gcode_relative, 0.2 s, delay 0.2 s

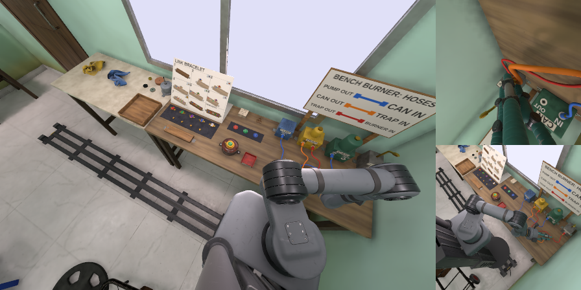R 507 -343 81, 64 -64 -43, -31 30 -90, 16. Base. Head 28 62. Camera -3 199 874, 42 22 -88, 47 -88 0

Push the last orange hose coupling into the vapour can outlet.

G91 G1 X15.9 Y12.1 Z-3.7 A-0.2 B0.1 C7.5 S0.0
